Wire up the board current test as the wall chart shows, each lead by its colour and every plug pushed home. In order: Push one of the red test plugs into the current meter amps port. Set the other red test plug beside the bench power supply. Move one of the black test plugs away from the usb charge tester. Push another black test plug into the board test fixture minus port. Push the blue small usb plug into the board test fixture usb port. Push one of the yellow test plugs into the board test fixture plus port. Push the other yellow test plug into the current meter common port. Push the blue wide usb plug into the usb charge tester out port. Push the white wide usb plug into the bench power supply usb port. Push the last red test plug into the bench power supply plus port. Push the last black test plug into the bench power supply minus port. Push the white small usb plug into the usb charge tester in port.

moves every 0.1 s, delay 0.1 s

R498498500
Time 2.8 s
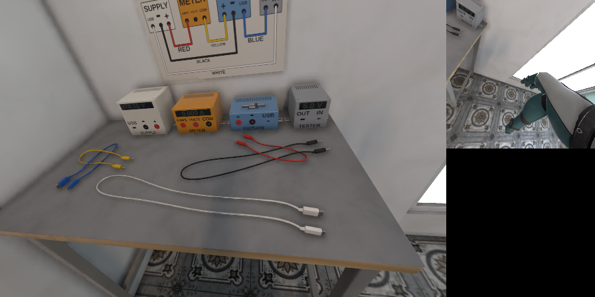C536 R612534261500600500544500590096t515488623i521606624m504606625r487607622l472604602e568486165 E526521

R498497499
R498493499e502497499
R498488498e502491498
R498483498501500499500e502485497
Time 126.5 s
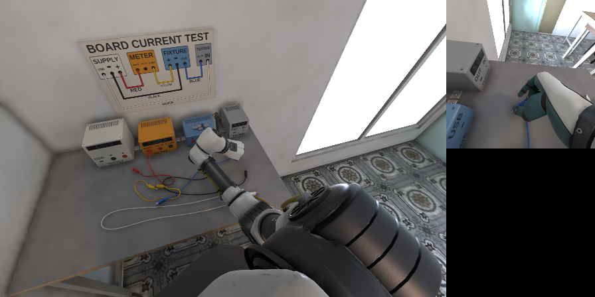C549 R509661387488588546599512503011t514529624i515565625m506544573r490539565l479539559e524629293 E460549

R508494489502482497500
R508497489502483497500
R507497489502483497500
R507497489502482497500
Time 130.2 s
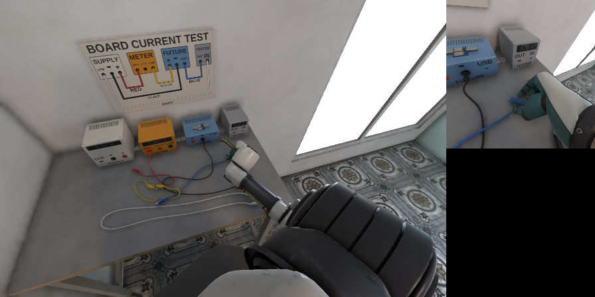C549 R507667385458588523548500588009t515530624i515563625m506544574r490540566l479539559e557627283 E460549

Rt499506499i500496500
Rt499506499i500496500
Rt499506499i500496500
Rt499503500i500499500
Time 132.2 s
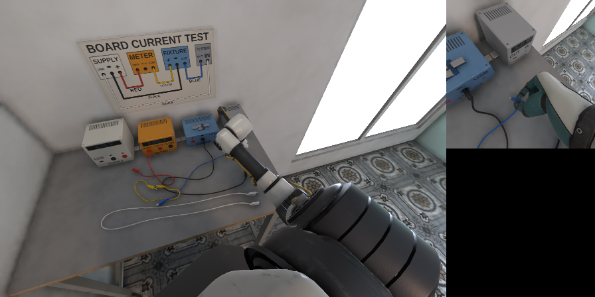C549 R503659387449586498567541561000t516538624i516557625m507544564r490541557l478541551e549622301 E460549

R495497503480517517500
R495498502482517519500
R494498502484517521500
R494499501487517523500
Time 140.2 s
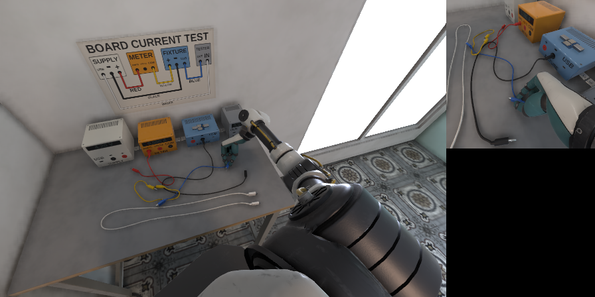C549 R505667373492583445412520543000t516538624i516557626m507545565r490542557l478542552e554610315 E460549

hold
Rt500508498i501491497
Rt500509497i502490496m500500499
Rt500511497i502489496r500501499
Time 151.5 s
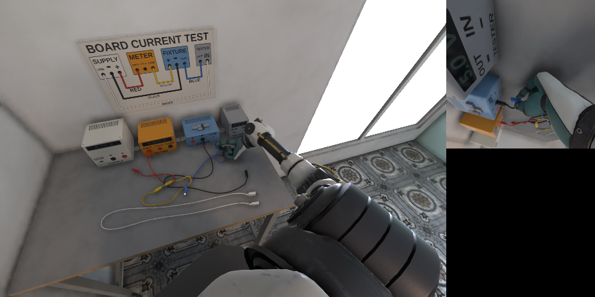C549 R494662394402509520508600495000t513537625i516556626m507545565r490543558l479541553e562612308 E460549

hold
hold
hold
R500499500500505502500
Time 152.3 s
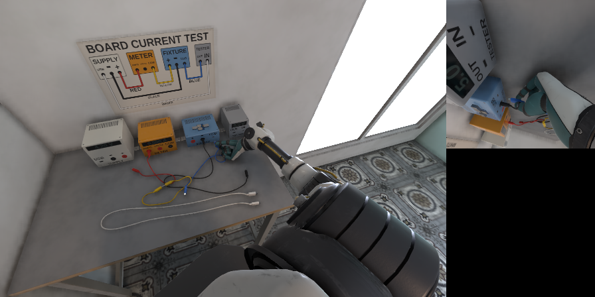C549 R493662396405504533502600494000t512537625i516555626m507544566r490542559l479541553e563613306 E460549

R497501506t502511497i502490497r500501499
R497501505l500500499
R498501502t503512496i502489496m500500499l500501499
Rt503513496i502487495r499500498l500501499
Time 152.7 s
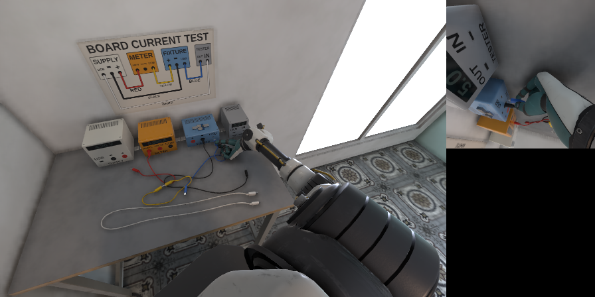C549 R493662399407503537500600493000t511538625i517555626m507545565r490542558l479541553e562614306 E460549

Rt504514495i502486494m500500498l500501499
Rt504515495i502485494r500501498
Rt505517494i502484493r500501499l500500499
hold
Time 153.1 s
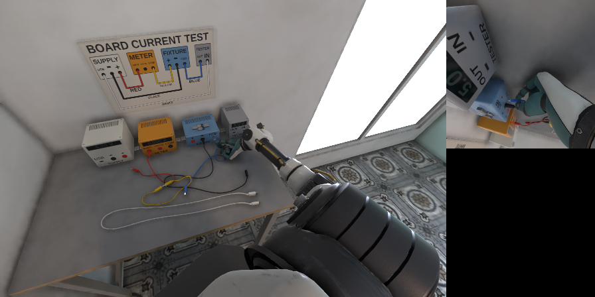C549 R493662399407503538500600493000t511538624i517554626m507545563r490543556l478542551e562614306 E460549

hold
R499498500496499499500t505515495i501486494
R499496501492499498500t505514496i501487495
R499495502493500498500t505511497i502489497
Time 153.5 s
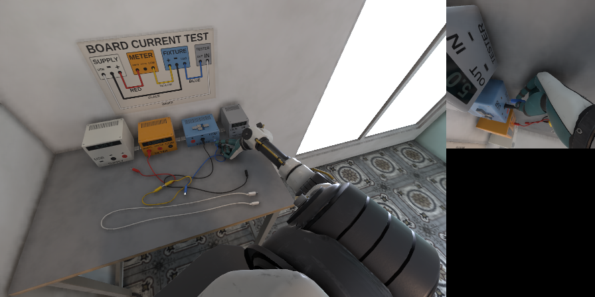C549 R493662399407506537502599489000t511538624i516555626m507545563r490543556l478542551e561614306 E460549

R499496500t505507498i501492498
Rt505506499i501493498m500500502r500499502l501499502
Rm500499503r500499503
Rt503507498m500499504r500499503l501499503
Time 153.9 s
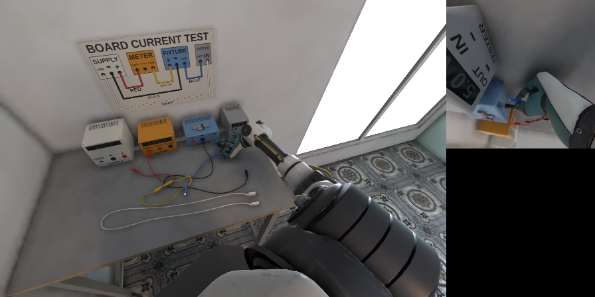C549 R493661399407509537503599485000t512537625i516555626m507545564r490542557l478541552e560613308 E460549

hold
hold
R498501503499499500500
R497503506499498500500
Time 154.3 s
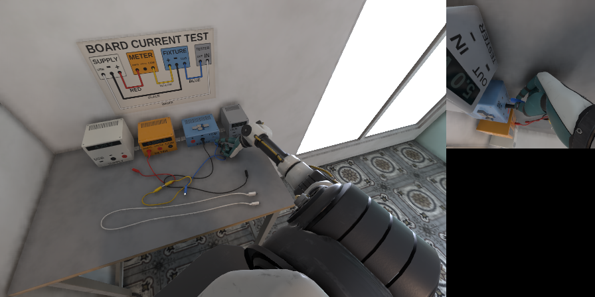C549 R493662399407509537503599485000t512537625i516555626m507544567r490542559l479540554e560613308 E460549

R496501508499498500500
R496500507
hold
hold
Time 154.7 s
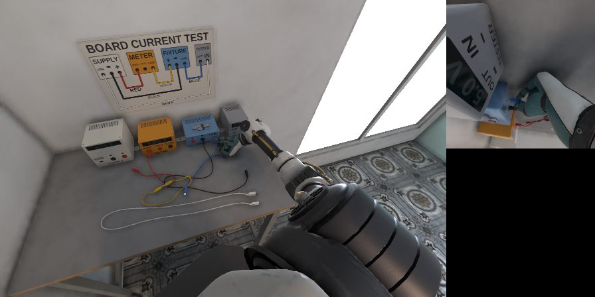C549 R492663402407509535503599483000t512537625i516555626m507544567r490542559l479540554e555613311 E460549

R500498499
hold
hold
hold
R499497500501500500500t501508498m500500501r500499501l500500501
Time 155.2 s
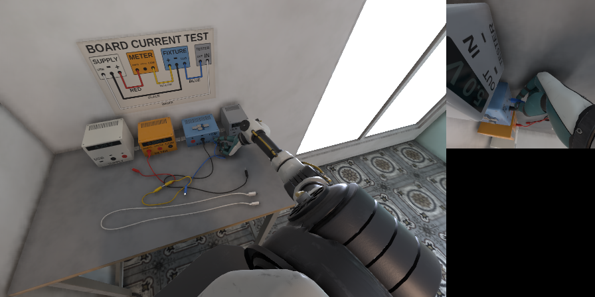C549 R492663402407509535503599483000t512537625i516555626m507544567r490542559l479540554e555613312 E460549

R499496501502500500500
R499496501
R499497502
R498498503
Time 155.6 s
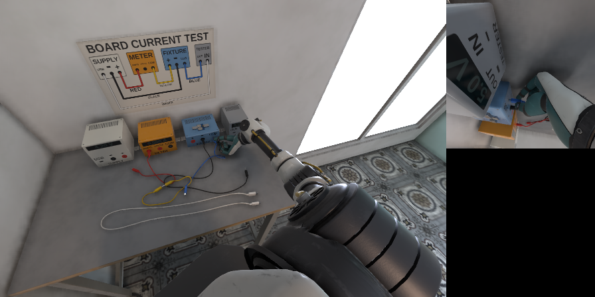C549 R491662403407508535503599485000t511537625i516555626m507544568r490541560l478540555e554613312 E460549

R497498503
R498498502
Rt504508498i502491497m500500499l501500499
Ri502490497r500501499
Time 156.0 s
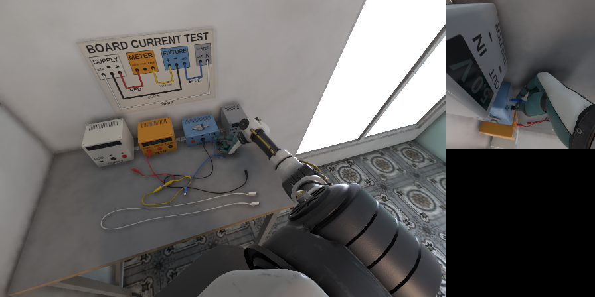C549 R491662404407509534503599485000t510538625i516556626m507544568r490541560l478540555e553613313 E460549

Rt504509497i502489496m500501498r500501498l500500498
Rt504510497m500501498r500501498l500501498
Rt504510497i501488496m500500497r500501497
Rm500500497l500501498
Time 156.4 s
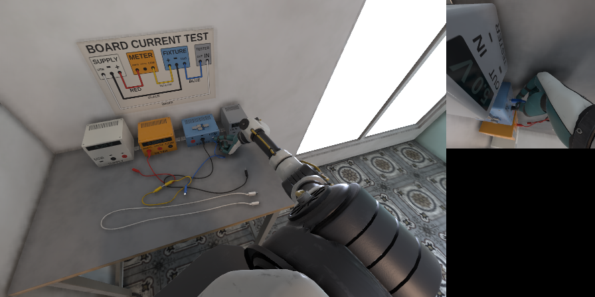C549 R491662404407509534503599485000t510538624i516555626m507545566r490542559l478541553e553613313 E460549

Rt505510497i502488496
hold
R497497502t505515495i503483493
R497496503t506520493i504479491
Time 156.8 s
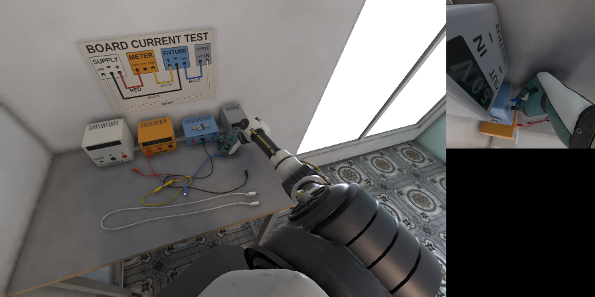C549 R491662404407509534503599485000t510538624i516555626m507545563r490542557l478542551e553613313 E460549

R496496504
R496496504501500501500t507520493r499501499
R496496503
hold
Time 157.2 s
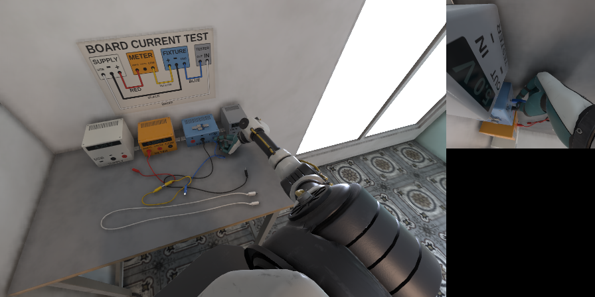C549 R491663405406508534503599485000t510539624i516555626m507545563r490543556l478542551e552613314 E460549

hold
R495495504t508524490i505474487
R494494505t509526489i506473486
R494494505i506472486
R494494505t509525490
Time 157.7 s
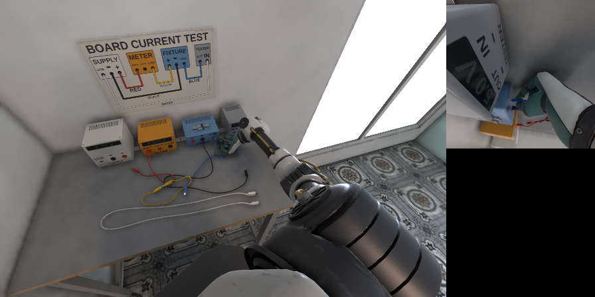C549 R491662405406509534503599484000t509540624i516555626m507545563r489543556l478542551e552613314 E460549

hold
hold
R492494506t511532484i508463479
R490493507t511534482i508461477
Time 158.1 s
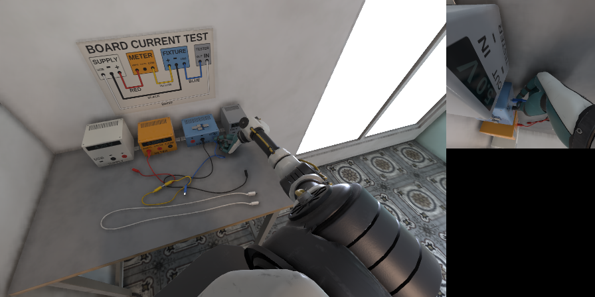C549 R491662405406509534504599484000t509540624i516556626m507545563r489543556l478542551e551613314 E460549

Rt512534482i509461476
Rt511535481i508461477
hold
hold
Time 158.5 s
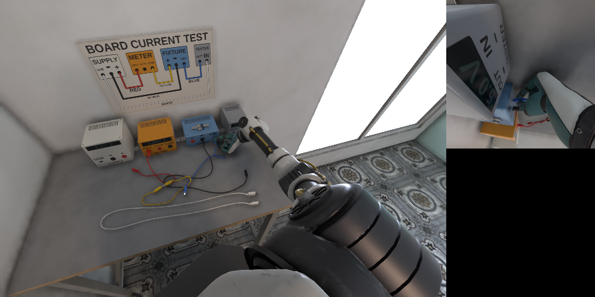C549 R490662405406509534504599484000t507544622i516557627m507545563r489543556l478542551e550612314 E460549

Rt513530484
hold
hold
R493491503499500500500t514526486
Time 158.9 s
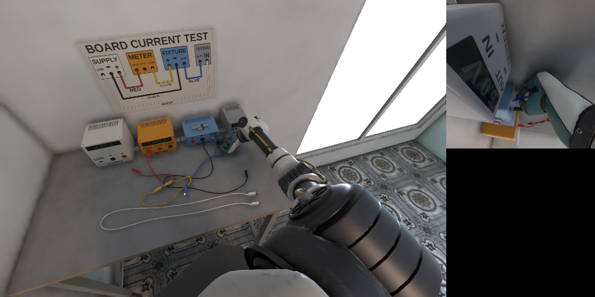C549 R490663405407509534504599484000t506548621i517559627m507545563r489543556l478542551e550612314 E460549

R494492503497500500500t514521490i507463481m500501499
R494492503498500500500t513517493i505467484
Rt514514495i505470487
Rt513513496i504472488
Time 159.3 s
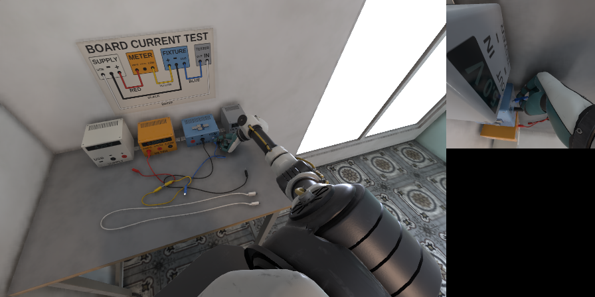C549 R490663406407512534506598479000t506547621i516558627m507546563r489543556l478542551e549612315 E460549

Rt513512496i504474489
Rt513511497i504475490
Rt513510497i503476490
hold
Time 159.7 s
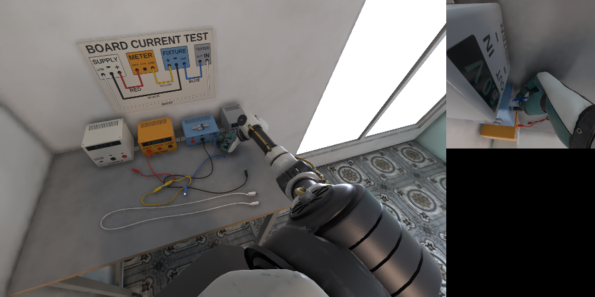C549 R490662406407512534506598480000t506545622i516558627m507546562r489543556l478542551e549612315 E460549

Ri504477491
Rt508514495
hold
Rt509515495i504479492
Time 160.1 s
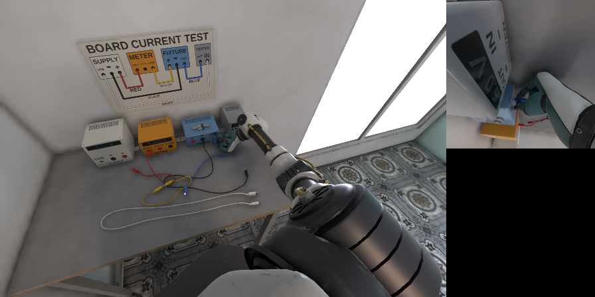C549 R490662406407512534505598480000t510541624i516557627m507546562r489543556l478542551e549612316 E460549

Rt510512496i503485495
hold
Rt509512496
hold
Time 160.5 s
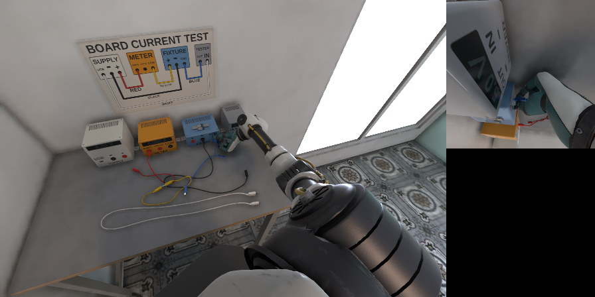C549 R490662406407512534505598480000t512541624i517558627m507546562r489543556l478542551e549612316 E460549

hold
hold
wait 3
R496496503t513511496
R496496504
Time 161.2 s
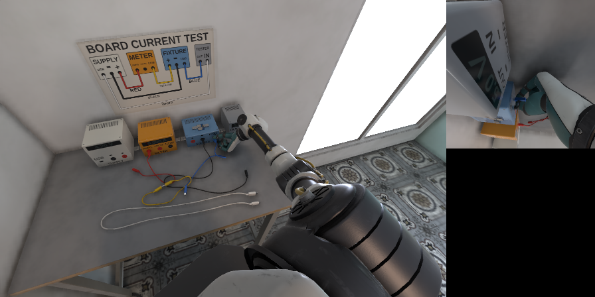C549 R490662406407512534505598480000t512541624i517558627m507546562r489543556l478542551e549612316 E460549

hold
Rt508512495i502484494
Rt507512496
hold
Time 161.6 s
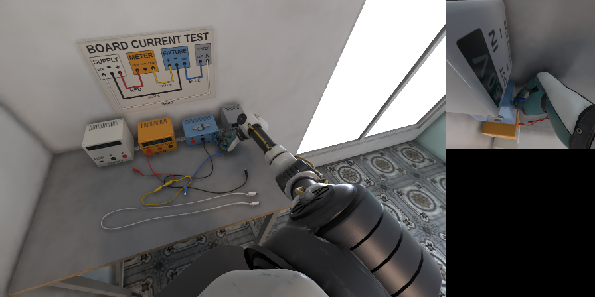C549 R490661407406511534505598481000t519540624i516557627m507546562r489543556l478542551e549612316 E460549

hold
Rt504506498i501492497
Rt500500499i500499500
Rt500498500i500502500
Rt501495500i500503500
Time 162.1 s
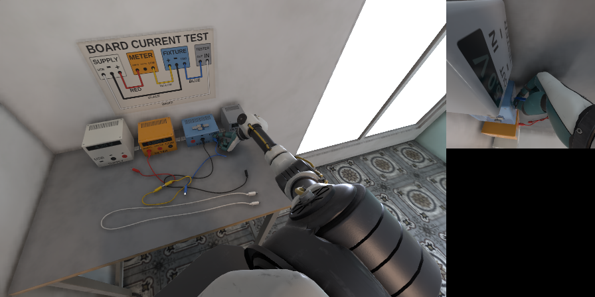C549 R490661407406511534505598481000t518540624i516559627m507546562r489543556l478542551e549612316 E460549

Rt502494500i500503499
hold
hold
Rt504493502
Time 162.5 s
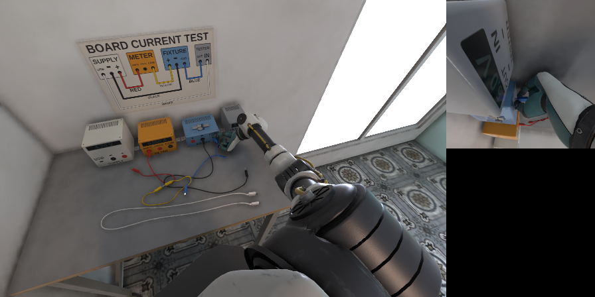C549 R490661407407511534505598481000t516539623i516562626m507546562r489543556l478542551e549612316 E460549

R498497499
R499497498t505492503
R499497498t505492503
R499497498t505493502
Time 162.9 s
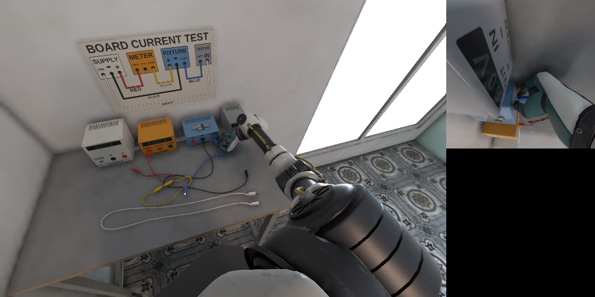C549 R490661406407511534505598481003t517537623i516563626m507546562r489543556l478542551e549612316 E460549

R499497497t504493502
R501498494
R501498490t503495501
R501499488t502498500
